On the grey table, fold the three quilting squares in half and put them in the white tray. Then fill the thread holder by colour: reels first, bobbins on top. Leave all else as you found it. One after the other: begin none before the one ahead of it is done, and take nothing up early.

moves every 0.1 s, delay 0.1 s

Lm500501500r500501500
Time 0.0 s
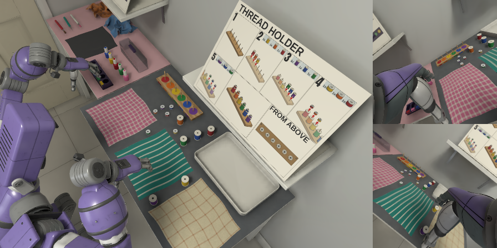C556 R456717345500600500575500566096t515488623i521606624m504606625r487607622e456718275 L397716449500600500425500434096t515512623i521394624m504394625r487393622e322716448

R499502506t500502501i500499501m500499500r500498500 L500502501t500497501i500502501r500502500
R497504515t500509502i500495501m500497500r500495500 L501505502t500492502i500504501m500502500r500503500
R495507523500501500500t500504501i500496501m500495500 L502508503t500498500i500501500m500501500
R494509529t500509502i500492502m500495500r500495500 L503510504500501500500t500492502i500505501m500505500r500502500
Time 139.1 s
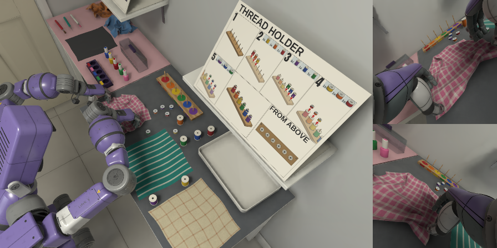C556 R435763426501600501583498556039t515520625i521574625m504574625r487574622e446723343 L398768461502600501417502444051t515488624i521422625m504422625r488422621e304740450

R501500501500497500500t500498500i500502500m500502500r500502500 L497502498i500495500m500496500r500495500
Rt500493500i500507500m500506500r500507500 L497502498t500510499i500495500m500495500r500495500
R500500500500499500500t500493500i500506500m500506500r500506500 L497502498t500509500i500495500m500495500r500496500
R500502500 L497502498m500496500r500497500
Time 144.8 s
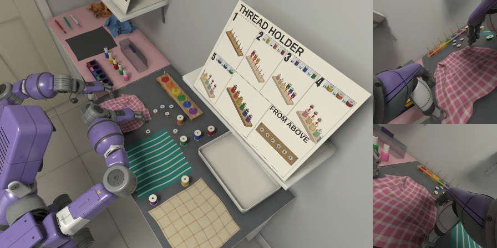C556 R437762428510599507581487557096t515490624i521604625m504605625r488605622e446723342 L401763462510599507418513444077t515499624i521407625m504407625r487407622e304740450

R504500503501500498500 L504500502501499498500
R502502501
R500503500 L500503500e498497499
R500505500 L500505500
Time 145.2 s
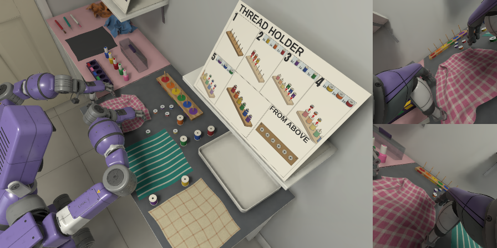C556 R438763429513599509581484557096t515490624i521604625m504605626r488605622e446723343 L402762463513599509419515443080t515501624i521406625m504406625r487405622e304741450

R500506500 L500507500
R501509500 L500509500
R501507500 L500507501
R500505500 L499505500
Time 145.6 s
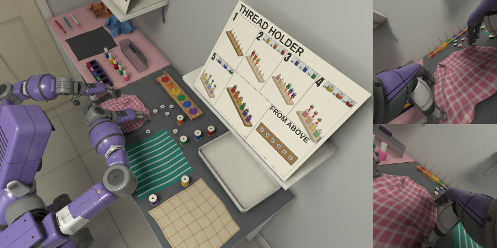C556 R439765429513599509581484557096t515490624i521604625m504605626r488605622e446724343 L402765463513599509419515443080t515501624i521406625m504406625r487405622e303740449

R499504500 L499504500
R499502499
R498502498 L499502500
R497502498t500499500 L498502499
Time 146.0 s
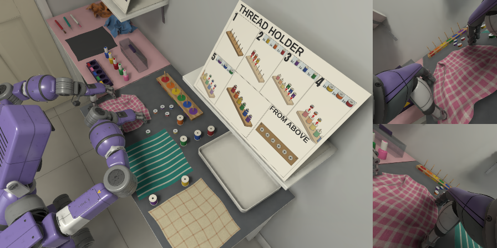C556 R438766429513599509581485557096t515491624i521604625m504605626r488605622e446725343 L402766463513599509419515443079t515500624i521406625m504406625r487405622e303741449

R496502497t499498499 L497502498
R494502495t499496499 L496502497
R493502493t500494498 L495502496t500504500
R492502492t499493498 L494502495t500506499
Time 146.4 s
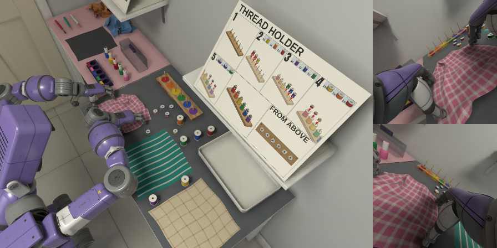C556 R437766427513599509581485557096t515494625i521604625m504605626r488605622e447724342 L401766462513599509419515443076t515497625i521406625m504406625r487405622e302741449

R491502492t499493498 L493502495
R490502491t499493498 L492502495t501508499
R489502490t499492498 L492502494
R488502489 L492502494t501508499
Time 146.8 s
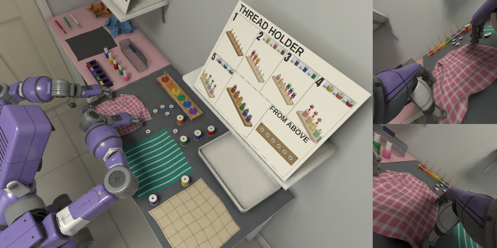C556 R433766424513599509581484557096t515491624i521604625m504605626r488605622e447724341 L398766460513599509419516443078t515498625i521406625m504406625r487405622e299741448

R488501489t500494498 L492502493
R489501490 L491502493
R489501490 L491502493t500507499
R489502490 L491502494
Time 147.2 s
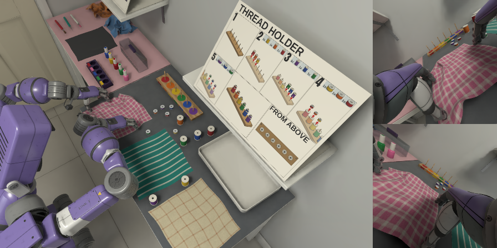C556 R429766420513599509581484557096t515488623i521604625m504605626r488605622e448723340 L395766458513599509419516443079t515500624i521406625m504406625r487405622e296740447

R489502490 L492502494
R489501491t500498499 L492502494
R490502491 L492502495
R491502492 L493502495t501505499
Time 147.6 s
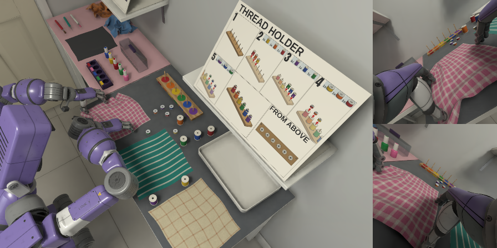C556 R425766416513599509581485557096t515488623i521604625m504605626r488605622e448723340 L392766455513599509419516443081t515502624i521406625m504406625r487405622e293740446

R492502492t500498499 L494502495
R493501494 L495502496
R495500496t500501501 L496502497t501504499
R497500498
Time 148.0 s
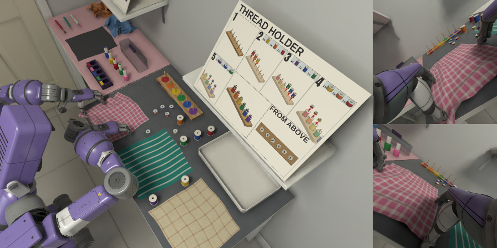C556 R422766413513599509581485557096t515487622i521604625m504605626r488605622e448723340 L390766454513599509419516443081t515502624i521406625m504406625r487405622e291740445

hold
hold
R500500500t501500500
R500498500 L500499499t500504500
R500495500 L500496499
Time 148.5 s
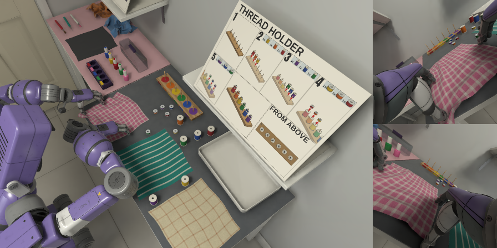C556 R421766413513599509581485557096t515489623i521604625m504605626r488605622e448722340 L389766454512599509419515443081t515501624i521406625m504406625r487405622e290740445

R500493500 L500494500t500502500
R501492501t499501500 L500493500t500497500
R505494505 L503494501
R509497510 L507496502
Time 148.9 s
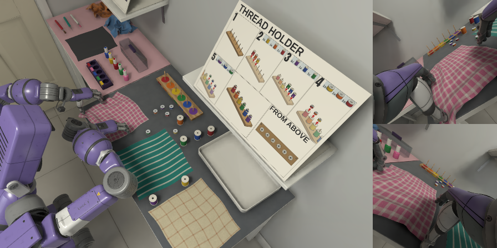C556 R421763413513599509581484557096t515489623i521604625m504605626r488605622e447721340 L389764454513599509419515443082t515503624i521406625m504406625r487405622e291739445

R515498516 L511497503t500499500
R518498520 L512497503
R517499518 L511498502
R513500513 L509499502
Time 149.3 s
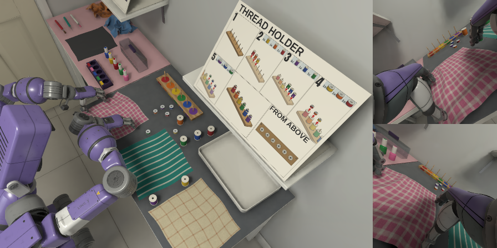C556 R428762420513599508581485557096t515489623i521604625m504605626r488605622e447721341 L394762455513599509419515443080t515501624i521406625m504406625r487405622e295740447

R507501507 L505501501
R502502502 L502503500
R500505500 L500505500
R499507500 L500507500
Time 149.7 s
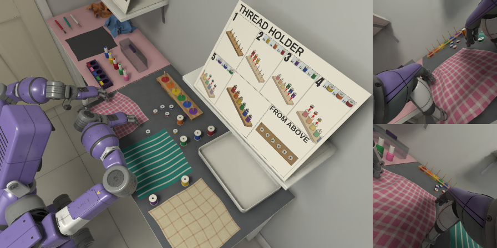C556 R430763423513599509581485557096t515489623i521604625m504605626r488605622e447722341 L396763455513599509419515443080t516501624i521406625m504406625r487405622e298740448

R500507500 L500508500
R500507500 L500507500
R500506500 L500505500
R499504500 L500504500
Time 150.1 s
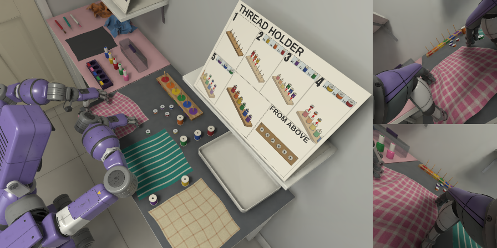C556 R430766423513599509581484557096t515489623i521604625m504605626r488605622e447723341 L396766455513599509419515443080t516501624i521406625m504406625r487405622e297741448

hold
R499503499 L499502500
R498503498
R497503497t501499500 L498502499t499500501
R496503496 L498502499
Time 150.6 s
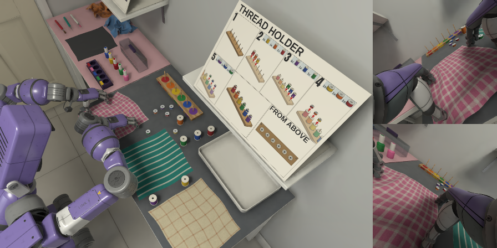C556 R430766422512599509581485557096t515492624i521604625m504605626r488605622e447724341 L395766455512599509419515443080t516500624i521406625m504406625r487405622e297741447

R495503495 L497502499
R494503494t500494498 L497503498
R493503493t500491497 L496503498
R492503493t499491497 L495503497t499505499
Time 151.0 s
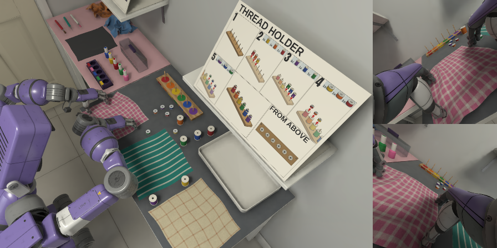C556 R428766420512599509581485557095t516494625i521604625m504605626r488605622e447723341 L395766454513599509419515443076t515496625i521406625m504406625r487405622e296741447

R492503492t499491497 L495503497t499507499
R491503492t499491496 L495503497t499509498
R491503491 L495503497t499511498
R491502492t499494497 L495503497t499511498
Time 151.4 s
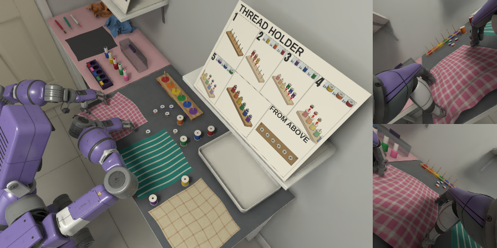C556 R425766417513599509581485557096t516490623i521604625m504605626r488605622e447723341 L393766453513599509419515443075t515496625i521406625m504406625r487405622e295741447

R493502493t499496498 L496503497t500511498
R493502493t499498499 L496503497
R494502493 L496503497
R495502495 L496503498t500508499
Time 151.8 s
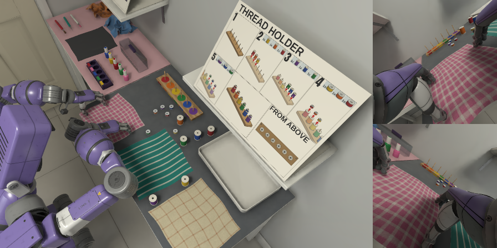C556 R422766414513599509581485557096t515488622i521604625m504605626r488605622e447723340 L392766452513599509419516443080t514501624i521406625m504406625r487405622e293740446

R496502496 L497503498
R497502497 Lt500507499
hold
Lt501507499
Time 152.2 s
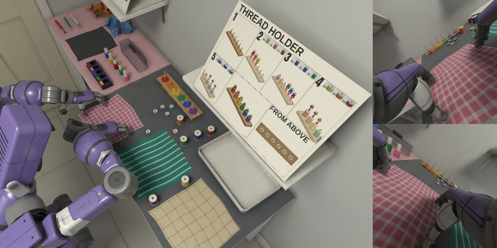C556 R421766413512599509581485557096t515490623i521604625m504605626r488605622e447723340 L391766452513599509419515443081t514501624i521406625m504406625r487405622e292740446

hold
hold
R500502500 L500503500t501506499
L501503501
R501502500 L502503502
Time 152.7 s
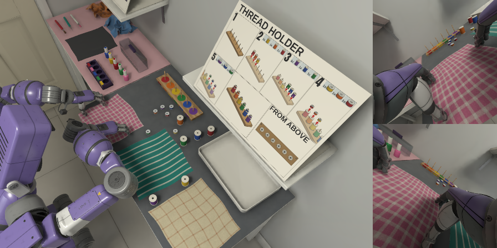C556 R421766413512599509581485557096t515489623i521604625m504605626r488605622e447723340 L391766452513599509419515443081t515502624i521406625m504406625r487405622e292740446

R501502501 L503503502t501504499
R501502501 L503502502
R501502501 L503502502t501500500
L503502502t501498500
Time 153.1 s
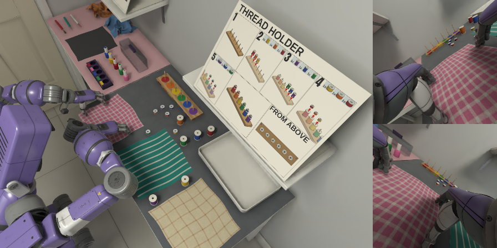C556 R421766414512599509581485557096t515488622i521604625m504605626r488605622e447723340 L392766453512599509419515443086t515507623i521406625m504406625r487405622e294741446

R501501500 Lt501496501
R501498500 L502498501t500494501
R501494500 L501494501t500493501e500494500
R501489500 L501489500e500495501
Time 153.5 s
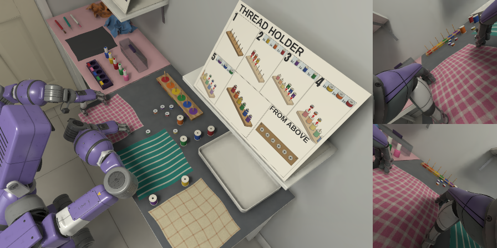C556 R421766414512599509581485557096t515487622i521604625m504605626r488605622e448722340 L393766453512599509419515443084t515505624i521406625m504406625r487405622e295741447

R501486499t500503502m500499500r500499500 L500486500e501497501
R505485497501500499500 L500487502501500498500e500499500
R510483494502500498500t500504502i500498501m500498500r500498500 L500487504502500497500e497498499
R518483489502499497500 L500488507504499495500e493499498
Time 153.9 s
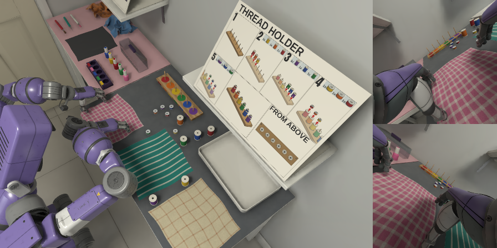C556 R423761413513599509581484557096t515489623i521604625m504604626r488605622e448720339 L393761454514599509419517443080t515501624i521406625m504406625r487405622e295739447

R526481485503499496500t500504501i500497501m500498500 L500487511506499493500t500499500i500501500m500501500r500501500e489497496
R531481480504499494500t500504501i499500500m499500500r500498500 L500487513507499491500e487500495
R535479477505499493500t500508502i499498500m500499500r500495500 L500487514508499489500t500498500i500501500m500502500r500502500e485501493
R538480476505498493500t500503500i500498500m500496500r500497500 L500489515508498488500i500501500
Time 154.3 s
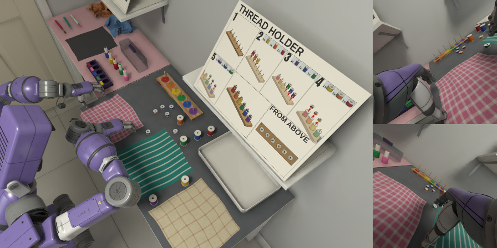C556 R433753407519597514579476557093t515493625i521601626m504602625r488603622e452717328 L394755458523596517422529444079t515500624i521407625m504406625r487406622e291738445

R539481476505498493500t500502500i500497500r500496500 L500489516508498488500i500502500m500502500r500502500
R537485477505499494500t500500499i500497500m500495500r500496500 L500492515508499490500t499499500
R534485479505499494500t500502499i500495499m500495500 L500493514508499491500t499498500i500502500m500502500r500502500
R528488482503499495500i500497500m500495500r500496500 L501494512506499492500t500498500
